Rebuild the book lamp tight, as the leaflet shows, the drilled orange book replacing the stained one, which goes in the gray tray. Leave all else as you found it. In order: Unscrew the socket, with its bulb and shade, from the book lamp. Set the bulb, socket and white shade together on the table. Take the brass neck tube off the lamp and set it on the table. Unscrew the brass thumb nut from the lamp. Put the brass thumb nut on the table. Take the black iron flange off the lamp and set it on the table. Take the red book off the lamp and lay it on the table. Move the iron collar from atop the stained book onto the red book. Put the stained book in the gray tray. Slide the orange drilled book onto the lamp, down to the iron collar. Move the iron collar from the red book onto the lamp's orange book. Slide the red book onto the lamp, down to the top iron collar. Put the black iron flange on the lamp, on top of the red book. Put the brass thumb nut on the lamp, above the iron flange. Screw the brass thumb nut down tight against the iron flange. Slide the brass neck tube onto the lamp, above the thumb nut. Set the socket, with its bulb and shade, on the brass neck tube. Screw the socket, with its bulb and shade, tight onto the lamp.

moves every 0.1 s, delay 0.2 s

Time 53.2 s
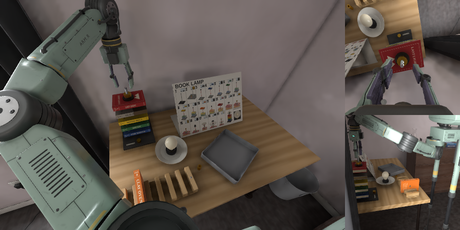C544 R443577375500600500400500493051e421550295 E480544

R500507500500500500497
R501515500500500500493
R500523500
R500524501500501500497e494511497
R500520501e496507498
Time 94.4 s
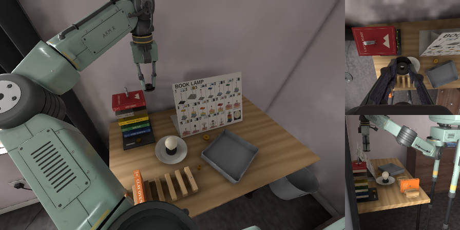C544 R473574367499600501597501526028e426544297 E480544

R544531488500504499500
R543531488500504499500e510509515
R543531489500504499500e513507516
R543530489500504500500
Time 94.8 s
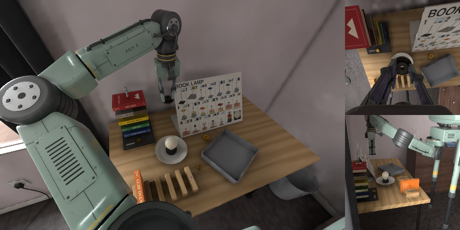C544 R495587362500600500598500519028e430548304 E480544

R543531488500504500500
R542533489500504499500
R538537490500504499500
R532542491500503499500e515515517
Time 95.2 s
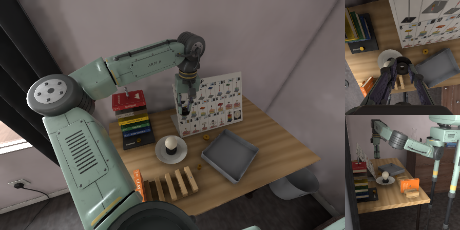C544 R510599357499600500599501514028e435551310 E480544

R524547493500503500500e512516514
R517550495e508521512
R510554497e503525509
R504553499e500525506
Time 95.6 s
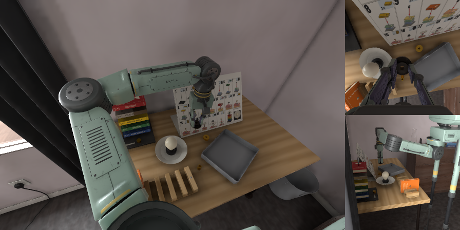C544 R524616354499600500600501509028e442557317 E480544

R500552500e500526505
R500547500e499526504
R500535500e501518503
R500522500e500509501
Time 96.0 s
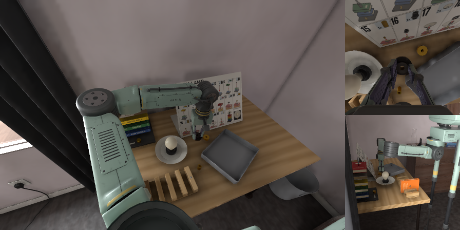C544 R527638353500600500600500509028e443568321 E480544

R499514500
R500509500
R500505500
hold
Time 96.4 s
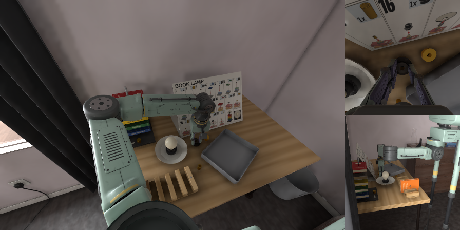C544 R527649353500600500600500509028e444573322 E480544

hold
R500500500500500500518
hold
hold
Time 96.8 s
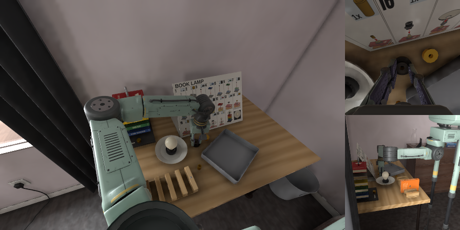C544 R527651353500600500600500509028e444574322 E480544

hold
hold
hold
hold
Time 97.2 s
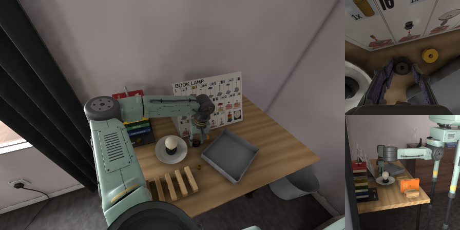C544 R527651353500600500600500509046e444574322 E480544

hold
R500490500
R500477500500500500505
R499461500
R500450500500500500511e498473495
R499444500e499470494
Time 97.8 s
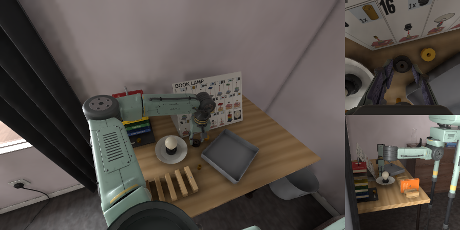C544 R527644353500600500600500509048e443570321 E480544

R498443501500501500508e499471493
R492445503499504500500e496476491
R484446505499508500511e492477488
R474454507499513500500
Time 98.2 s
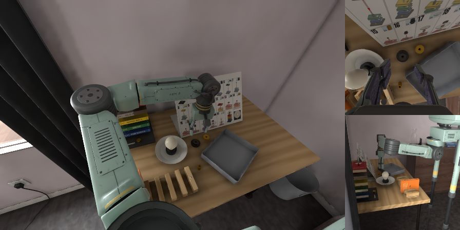C544 R526625353500600501600500508061e443561319 E480544

R465461509500517500509
R459468511500519500500
R458474511500520501508
R459477511499520501500
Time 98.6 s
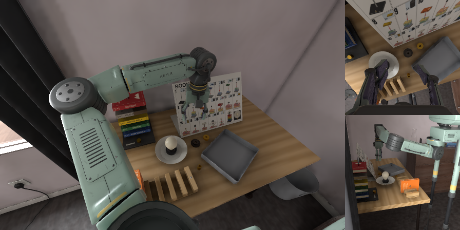C544 R517605356501600500600500491075e437555313 E480544

R460478511499519501508e485497485
R459478511500519501500
R458476511500520501508e487494484
R459477511500520500500e490493486
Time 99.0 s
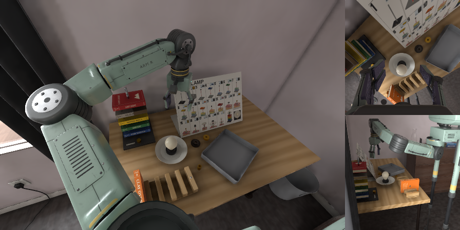C544 R500594360501600500593499464086e430555307 E480544

R460478511500519500508e492488485
R459479511500519501500e493490487
R458481512500520501508e494492489
R458486512500520501500e495489487
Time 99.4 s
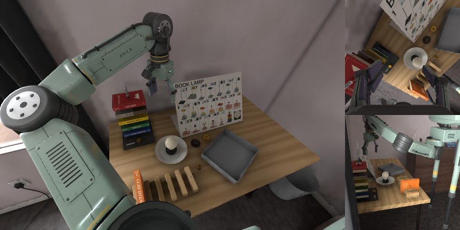C544 R483584365501600500579499439097e425552300 E480544

R457490512500519500508e495491488
R454493512501520500500e494498491
R455498512501520500509e494505495
R455504512500519501500
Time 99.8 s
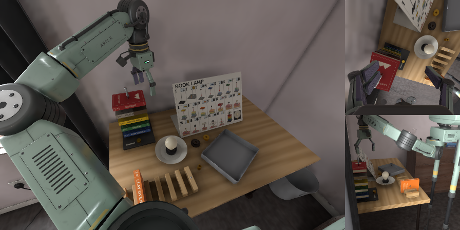C544 R462578370501600499556499417110e422548295 E480544

R459509511500517501507e495505497
R474517507501512501500e494505495
R488522503e493508495
R498516501
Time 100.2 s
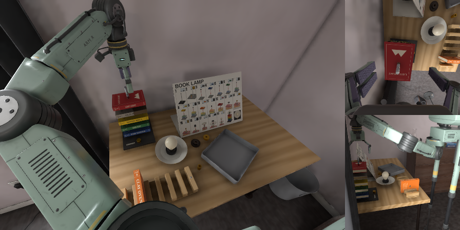C544 R445580374501600500533499406120e420551293 E480544

hold
R500500500
hold
R500502500500500500496
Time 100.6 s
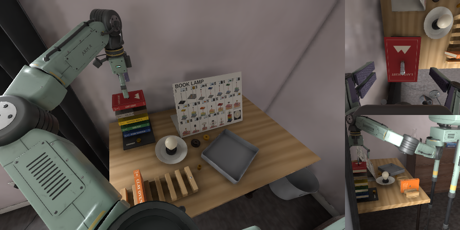C544 R443585375500600500530500405120e419553293 E480544

R500509500
R500519500500500500492
R500527500
R501530500500500500495e494513498
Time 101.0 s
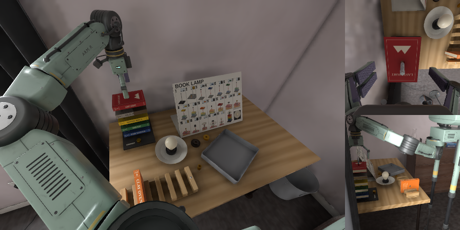C544 R443586375500600500530500405116e419553293 E480544

R500525500
R500517500
R500508500
hold
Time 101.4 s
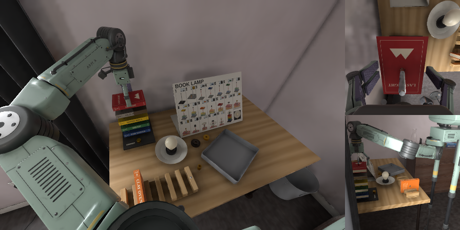C544 R443597375500600500530500405108e416559292 E480544

hold
R500500500500500500480
hold
hold
hold
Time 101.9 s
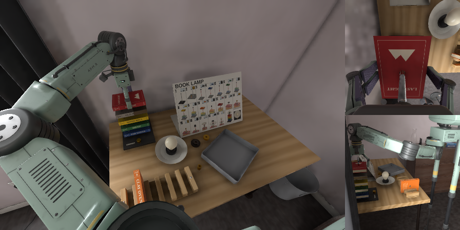C544 R443599375500600500530500405107e416560292 E480544

hold
hold
hold
hold
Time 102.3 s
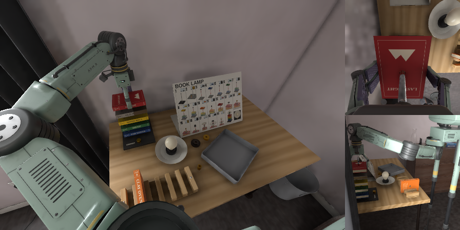C544 R443599375500600500530500405100e416560292 E480544

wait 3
R500499500
R500497500
R500495500
R500493500
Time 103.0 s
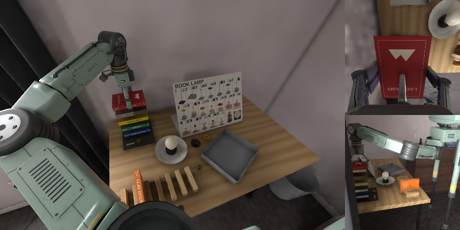C544 R443599375500600500530500405100e416560292 E480544

R500493500
R500493500
R500493500
hold
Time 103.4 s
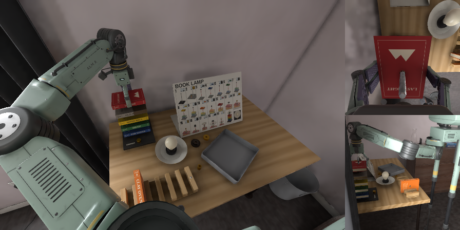C544 R443597375500600500530500405100e416559292 E480544

hold
R500499500
hold
R500497499
R500489499
R500480500e505487502
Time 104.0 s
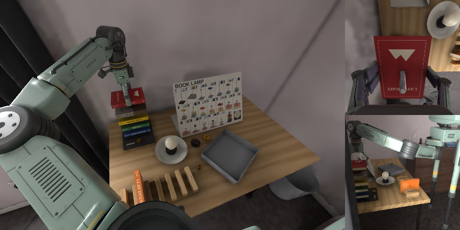C544 R443595375500600500530500405100e417558292 E480544

R500473500e507484503
R500469500e508483503
R501468500e509484504
R501469498e508484502
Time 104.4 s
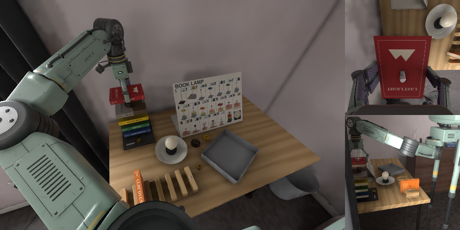C544 R443587375500600500531500405100e419553293 E480544

R501472490500501500500e503486495
R501477479500503500500e496488487
R503487463500504500500e485496473
R504496450500505500500e478498461
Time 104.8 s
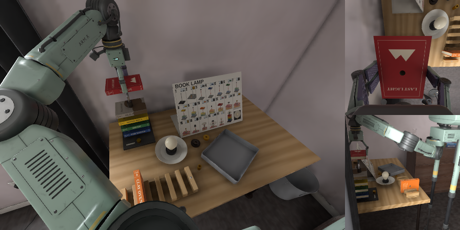C544 R444576373500600500530500405100e421548292 E480544

R504505444499506500500e478494450
R505511445499506499500e481497451
R506521447498506499500e481508454
R505529450499506499500e481518459
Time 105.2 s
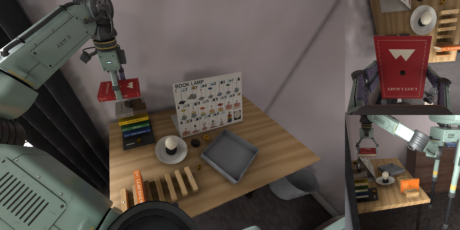C544 R445574355499600501523501403100e413546277 E480544

R504535455499506499500e484519461
R504540460499506499500e490509459
R503545467499505500500e492510464
R502550473499504500500e492519473
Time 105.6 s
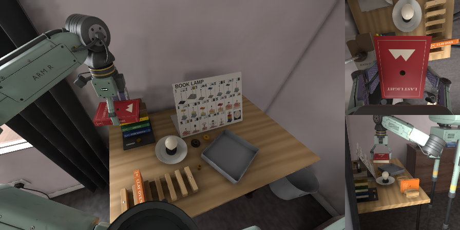C544 R448585334500600501515501401100e406551259 E480544

R502554481e491528482
R501555489e493528490
R501555496e494527496
R500557499e495527499
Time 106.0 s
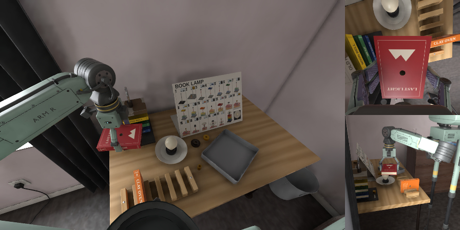C544 R449606323500600500509500400100e403558247 E480544

R500557500e496529501
R500555500e497528501
R501553500501501500500e498527501
R500549500e499523501
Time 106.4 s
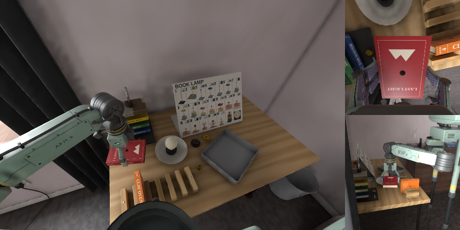C544 R449630322500600499509499400100e400570246 E480544

R500537500
R500522500
R500513500
R500510500
